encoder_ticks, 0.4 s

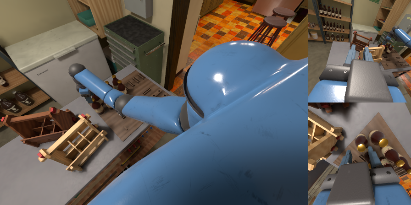R joints -8 46 55 6 -97 -45, 691 -103 207, 6 11 -99, 82 -58 -2, 51. L joints 96 -6 143 100 -109 -40, 270 403 445, 96 -24 -13, -24 -97 5, 26. Torso joints 826. Base. Camera 79 -50 878, 37 -39 -84, -72 -69 0
1952,2571,2675,2112,945,1533,51,3139,1981,3677,3184,809,1598,26,826,0,0,2048

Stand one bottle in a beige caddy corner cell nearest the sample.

1948,2589,2638,2091,958,1550,51,3138,1981,3677,3184,810,1598,26,826,0,0,2048
